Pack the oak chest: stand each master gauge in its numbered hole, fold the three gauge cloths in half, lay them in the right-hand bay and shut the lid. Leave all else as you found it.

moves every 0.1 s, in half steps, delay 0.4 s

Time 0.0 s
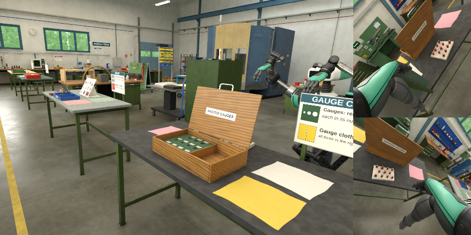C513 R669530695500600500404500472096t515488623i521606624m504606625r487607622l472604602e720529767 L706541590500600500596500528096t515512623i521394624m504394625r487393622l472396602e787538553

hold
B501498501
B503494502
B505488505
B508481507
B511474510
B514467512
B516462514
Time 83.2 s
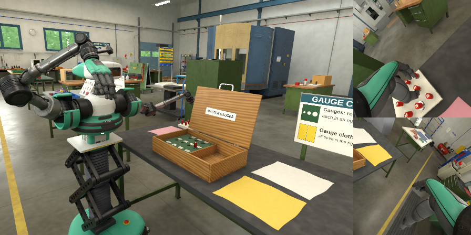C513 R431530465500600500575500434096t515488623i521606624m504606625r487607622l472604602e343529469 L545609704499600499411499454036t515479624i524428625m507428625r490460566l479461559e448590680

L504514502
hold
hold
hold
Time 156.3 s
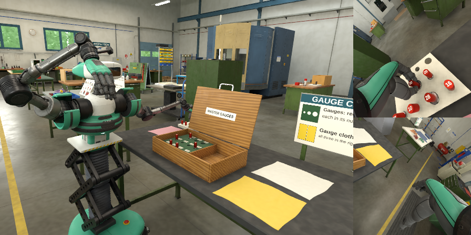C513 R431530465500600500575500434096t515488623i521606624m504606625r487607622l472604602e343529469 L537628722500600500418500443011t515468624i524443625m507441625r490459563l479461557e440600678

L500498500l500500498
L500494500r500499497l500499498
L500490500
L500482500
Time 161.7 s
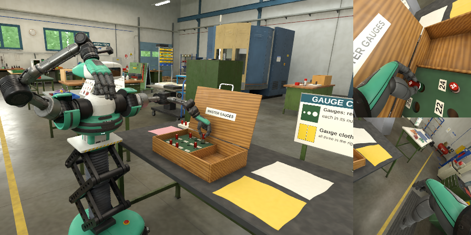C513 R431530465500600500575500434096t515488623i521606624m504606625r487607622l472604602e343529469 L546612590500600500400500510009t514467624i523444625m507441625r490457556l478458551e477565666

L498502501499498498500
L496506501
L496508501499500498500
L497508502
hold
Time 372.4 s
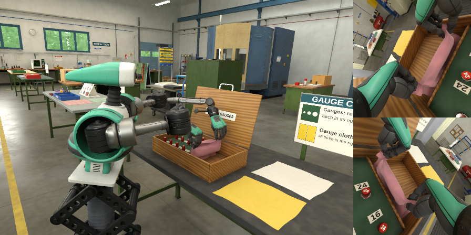C513 R529610538500600500594500466000t516533624i521547625m507545625r487547622l473549609e504555462 L563609565516598513475491596000t514461622i522455624m503454625r487453622l472451610e473559606

R517512476498500497500 L515512481498502497500
R516514478 L514514482
R518514478496500498500 L514516482498500497500
R518516478496500498500 L515516481496500495500
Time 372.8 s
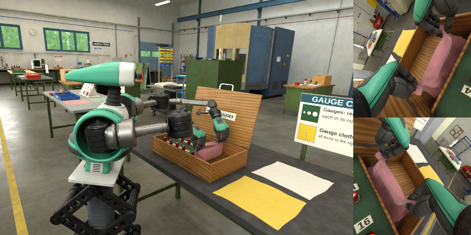C513 R534612533500600500594500465000t516533624i521547625m507545625r487547622l473549609e505556457 L566611561516598513475491596000t514461622i522455624m503454625r487453622l472451610e476560603

R517516476496500495500 L515516481e511504489
R517516476 L515516481498502497500e512502486
R516514478498500497500 L515516481498502497500
R517516479496500498500 L514518482495502496500
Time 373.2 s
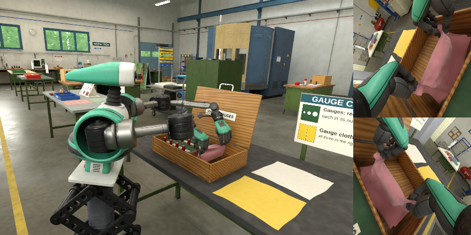C513 R537615529501600498594498466000t516533624i521547625m507545625r487547622l473549609e506557454 L569614558517598511476493597000t514461622i522455624m503454625r487453622l472451610e479562601

R515520481495500496500 L512520483495500496500
R515520481495500496500 L513522485496500495500
R514520482495500496500 L514524482496502495500
R514520482495500496500 L512524483496502495500
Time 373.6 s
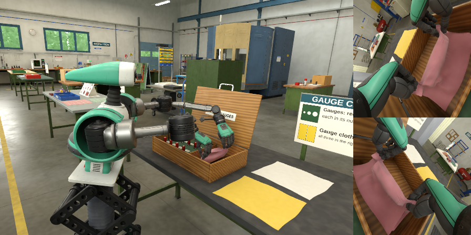C513 R541618523504600496594495466000t516533624i521547625m507545625r487547622l473549609e507557451 L573618553520598509477496597000t514461622i522455624m503454625r487453622l472451610e481563598

R512520483495500494500 L511524484495502496500
R512520483495500494500 L512524486494500495500
R511518484496500495500 L510524487
R510514487496500498500 L509516488498500497500
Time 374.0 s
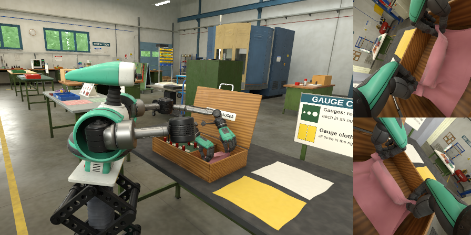C513 R544623519506599492594491466000t516533624i521547625m507545625r487547622l473549609e507559449 L576622549523597505477500597000t514461622i522455624m503454625r487453622l472451610e483566596

R505510491 L507510492498502497500
hold
hold
hold
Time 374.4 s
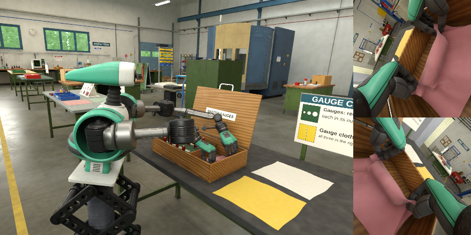C513 R547627516510599489593487466000t516533624i521547625m507545625r487547622l473549609e507560448 L578627546525597502477504597000t514461622i522456624m503454625r487453622l472451610e484570594

hold
hold
hold
hold
hold
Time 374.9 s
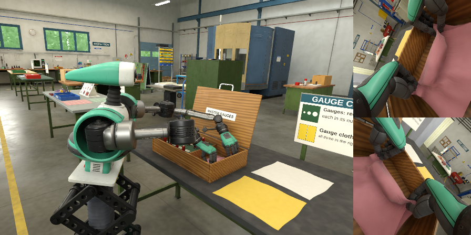C513 R547628515510599488593487466000t516533624i521547625m507545625r487547622l473549609e507560448 L579628546526597501478505597000t514461622i522456624m503454625r487453622l472451610e485571593

hold
Rt502523491i498487494m498496497r500501500l499501500 Lt503482493i498510495m502505497r500499500l500499500
Rt500513496i499499498m498504499r499508501l498508501 Lt502493498i499500499m501496499r499492501l499493500
Rt499499500i500513502m499519503r499515501l499514501 Lt501507501i501483503m500484501r499485501l499486501
Rt499493501i500517501m499521501r500518500l500515500 Lt501513502i501480501m500481500r500482500l501482500
Rt499489502i500519500m500516500 Lt501515503i501481501m501483500
Rt500493501i500510499r501507499l501507499 Lt500508502i500491500m501492500r501493499l501494499
Rl501505500 Lt500502500l500498499
hold
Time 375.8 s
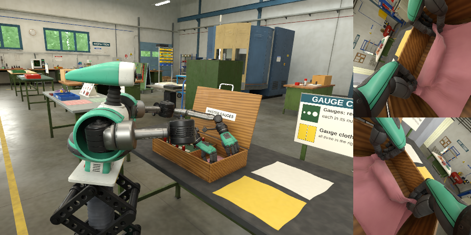C513 R547628515510599488593487466000t516535623i521550625m504548624r487552622l471554610e507560448 L579628546526597501478505597000t514460622i521452625m503451625r487448622l471446610e485571593

Ri500499500 Ll500499500
hold
hold
hold
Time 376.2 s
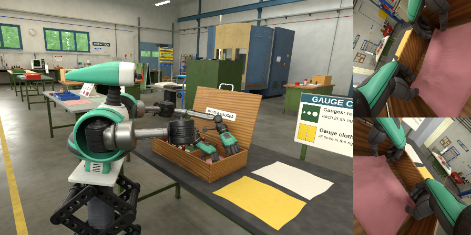C513 R547628515510599488593487466026t515526624i521568625m504567625r487568621l472568609e507560448 L579628546526597501478505597027t515474625i522432626m504432625r487433621l472431609e485571593

R500492500 L499492498
R498482501 L497482500
R498466501 L498464501
R498452501 L498452504e499474506
R498442501 L498442501
R497442502 L497442502
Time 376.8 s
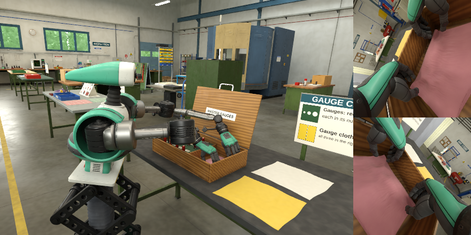C513 R547627515510599488593487466026t515526624i521567625m504567625r488568621l473570610e507560448 L579628546526597501478505597026t515473624i521432626m504432625r488432621l472430609e485571593

R494442505 L492442503501496504500
R491448505501500502500 L488446507499494506500
R494464505 L489464506
hold
